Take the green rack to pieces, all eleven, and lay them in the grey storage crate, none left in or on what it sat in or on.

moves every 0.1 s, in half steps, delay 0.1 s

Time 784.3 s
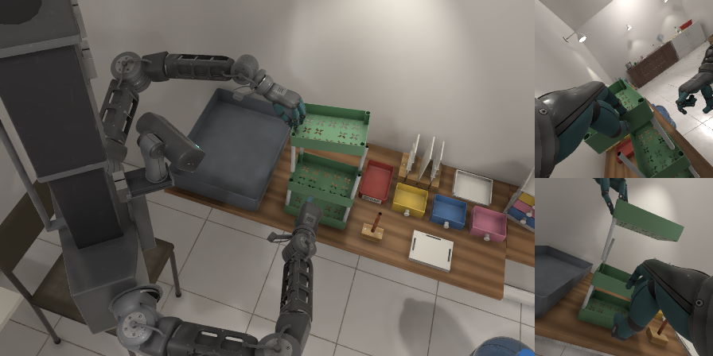C552 R546827471499582557543449574032t516514610i516580611m506544575r490540566e521778340 L535783520537591481417542536000t515459624i522446626m503448624r487450621e410767553

R490476515517506531500t500501500i500499500m500500499
R491476514515506530500t500509497i501491497m500500497r500500498
R491478514515506530500t500500499i500496500m500499500r500500501
R491476514517506531500t500501499m500500501r500500501
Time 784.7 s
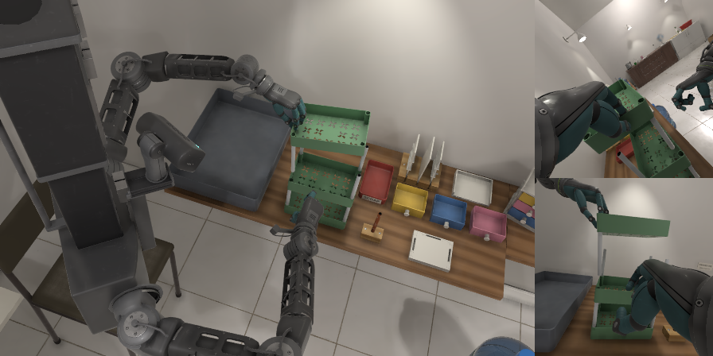C552 R544822475484572567558452566021t516522607i517572608m506544574r490540565e522782340 L535783520537591481417542536000t515459624i522446626m503448624r487450621e410767553

R491476514517506531500t501499501
R490476515515506530500t501507498i502492497m500500498r500500498
R491478517515506530500t500502501i500500499m500500499r501500500 Lt500463478i497527485m502509496r501506497
R490478515517506531500i500502501m500500501r500500501
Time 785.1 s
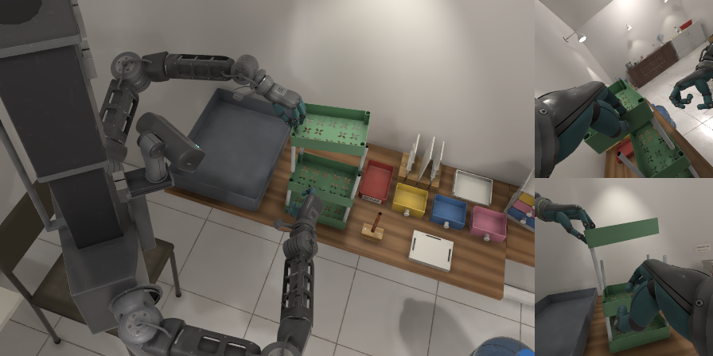C552 R542816478472558576571460557015t517525606i517567607m506544574r490540566e523789340 L535783520537591481417542536000t515459624i522446626m503448624r487450621e410767553

R490478515518506530500m500500501r500500501
R490476515518506530500t500499500m500500501
R489476517515506530500e500546511
R489476517515504530500
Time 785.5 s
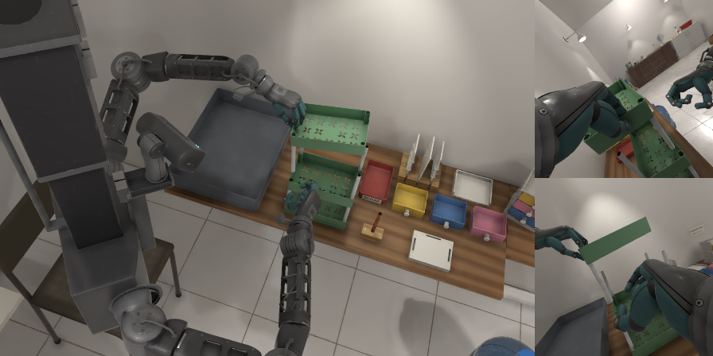C552 R539810481464541584582470550015t517526607i517568608m506543574r490540566e523801341 L535783520537591481417542536000t515459624i521446626m504448625r487451621e410767553

R489476517517506531500
R490476515517506531500
R490478518515506527500
R493480524514504526500
